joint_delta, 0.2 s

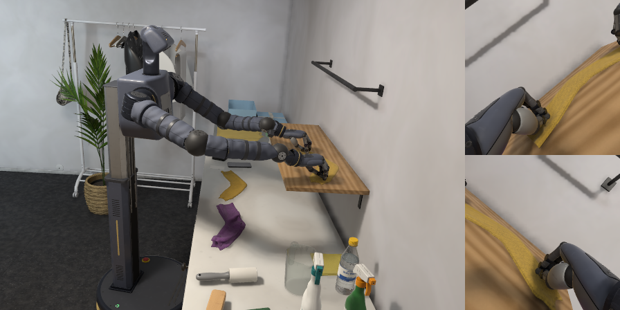R joints 76 29 -82 52 77 -14 2, 825 -206 436, 51 21 -84, 78 31 55, 0, tips 13 51 121, 21 51 125, 3 52 125, -13 47 122, -28 49 109. L joints 54 16 -50 76 -2 -51 54, 767 65 436, 55 -2 -83, -83 3 -55, 0, tips 13 -49 122, 22 -50 126, 6 -52 125, -13 -47 122, -27 -49 109. Torso joints 831. Base. Camera 683 -1699 1042, -14 93 -35, 98 17 6

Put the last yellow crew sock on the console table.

R484551512597331482668500t506525485i498482491m501491496r500500500l500500500 L483517491561495460513500t506473484i497520490m499510495r500500500l500500500 B500500500
